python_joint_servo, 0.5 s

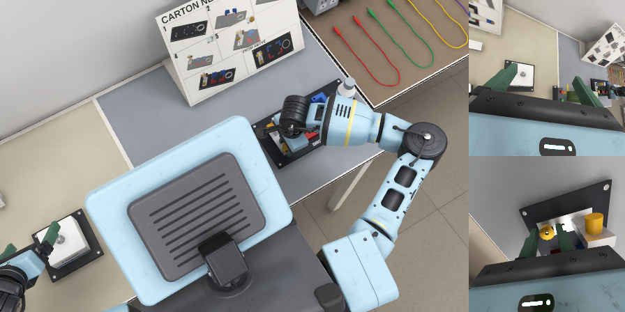R joints 123 62 -98 114 -93 83 -42, 469 -306 36, 0 0 -100, 100 10 0, 35. L joints 31 69 52 144 -86 92 54, 377 360 288, 73 -25 -64, -1 -93 36, 110. Torso joints 327. Base. Camera 2 38 1331, 35 -14 -93, -36 -93 0
right.servo_j([2.144, 1.074, -1.713, 1.996, -1.625, 1.448, -0.742])
right.gripper.move(0.035)
left.servo_j([0.546, 1.212, 0.903, 2.512, -1.503, 1.602, 0.937])
left.gripper.move(0.110)
torso.move(0.327)
base.move(0.000, 0.000, 0.000)

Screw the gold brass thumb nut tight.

right.servo_j([2.174, 1.074, -1.742, 1.993, -1.606, 1.437, -1.790])
left.servo_j([0.550, 1.217, 0.905, 2.509, -1.498, 1.602, 0.938])
torso.move(0.325)
